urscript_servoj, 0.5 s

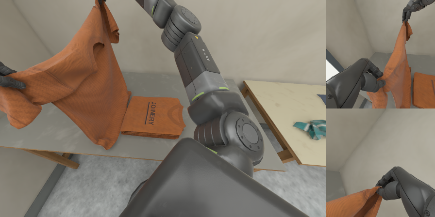R joints 115 37 -81 43 -115 50 -163, 739 -411 510, 54 -12 -83, 83 -11 55, 0, tips 15 40 125, 22 52 126, 3 47 125, -13 46 122, -28 49 109. L joints 92 24 -48 112 64 -93 73, 447 -10 418, 9 -43 -90, -96 19 -19, 0, tips 14 -38 125, 21 -51 126, 4 -51 126, -12 -47 122, -27 -49 109. Torso joints 289. Base. Head -50 48. Camera 65 -62 575, 40 -51 -76, -77 -64 3
servoj([2.0084, 0.6379, -1.4221, 0.7529, -1.9993, 0.8813, -2.8384]) # right
rq_move(255) # right
set_thumb([0.015, 0.040, 0.125]) # right
set_index([0.022, 0.052, 0.126]) # right
set_middle([0.003, 0.047, 0.125]) # right
set_ring([-0.013, 0.046, 0.122]) # right
set_little([-0.028, 0.049, 0.109]) # right
servoj([1.5987, 0.4155, -0.8372, 1.9624, 1.1195, -1.6304, 1.2658]) # left
rq_move(255) # left
set_thumb([0.014, -0.038, 0.125]) # left
set_index([0.021, -0.051, 0.126]) # left
set_middle([0.004, -0.051, 0.126]) # left
set_ring([-0.012, -0.047, 0.122]) # left
set_little([-0.027, -0.049, 0.109]) # left
set_torso([0.289])
set_base([0.000, 0.000, 0.0000])
set_head([-0.8730, 0.8367])

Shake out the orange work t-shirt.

servoj([1.9259, 0.5760, -1.4399, 0.6860, -1.9932, 0.8370, -2.8549]) # right
rq_move(254) # right
set_thumb([0.019, 0.071, 0.109]) # right
set_index([0.019, 0.032, 0.117]) # right
set_middle([0.005, 0.039, 0.121]) # right
set_ring([-0.013, 0.047, 0.122]) # right
set_little([-0.028, 0.050, 0.109]) # right
servoj([1.4799, 0.4799, -0.8876, 1.9917, 1.0362, -1.5677, 1.2178]) # left
set_thumb([0.019, -0.070, 0.110]) # left
set_index([0.019, -0.032, 0.117]) # left
set_middle([0.005, -0.042, 0.121]) # left
set_little([-0.028, -0.049, 0.109]) # left
set_base([0.000, 0.000, -0.0001])
